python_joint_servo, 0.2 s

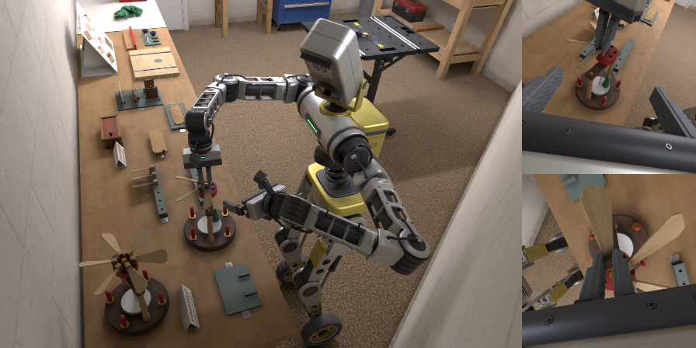R joints 97 5 -82 69 -79 88 -17, 482 66 255, -3 24 -97, 99 -14 -6, 11. L joints 47 84 -31 117 133 -57 137, 404 217 336, 32 -82 -47, -93 -36 0, 110. Torso joints 465. Base. Camera 636 944 1101, -26 -70 -67, -95 31 5
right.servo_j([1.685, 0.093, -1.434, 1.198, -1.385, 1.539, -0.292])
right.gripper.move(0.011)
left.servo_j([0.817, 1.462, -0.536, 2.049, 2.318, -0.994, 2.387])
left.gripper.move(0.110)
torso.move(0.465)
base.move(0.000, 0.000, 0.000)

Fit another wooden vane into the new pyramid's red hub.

right.servo_j([1.684, 0.098, -1.451, 1.205, -1.379, 1.521, -0.293])
right.gripper.move(0.000)
left.servo_j([0.821, 1.459, -0.534, 2.048, 2.316, -0.999, 2.393])
torso.move(0.464)
